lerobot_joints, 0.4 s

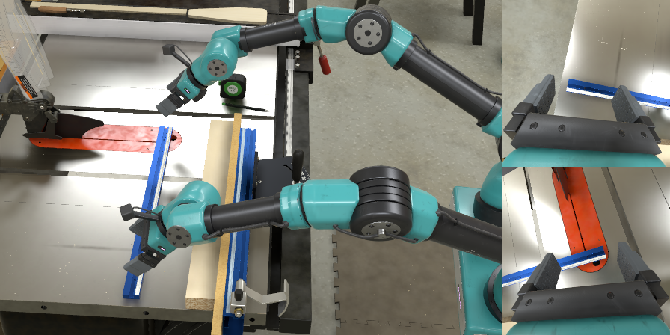R joints 6 55 54 159 -26 6, 918 -264 129, 70 2 -71, -6 -99 -8, 94. L joints 6 50 64 148 -23 20, 876 270 125, 69 3 -73, 13 -99 8, 94. Camera 522 1397 1350, 8 -76 -65, -99 -13 3
{"right_j1.pos": 6.0, "right_j2.pos": 55.1, "right_j3.pos": 53.7, "right_j4.pos": 159.3, "right_j5.pos": -25.7, "right_j6.pos": 6.0, "right_grip.pos": 100, "left_j1.pos": 5.6, "left_j2.pos": 49.6, "left_j3.pos": 63.7, "left_j4.pos": 147.8, "left_j5.pos": -23.4, "left_j6.pos": 20.2, "left_grip.pos": 100}

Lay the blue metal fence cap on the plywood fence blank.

{"right_j1.pos": 6.1, "right_j2.pos": 64.1, "right_j3.pos": 40.5, "right_j4.pos": 159.7, "right_j5.pos": -32.9, "right_j6.pos": 7.4, "right_grip.pos": 100, "left_j1.pos": 6.2, "left_j2.pos": 56.7, "left_j3.pos": 54.7, "left_j4.pos": 150.6, "left_j5.pos": -28.5, "left_j6.pos": 21.6, "left_grip.pos": 100}
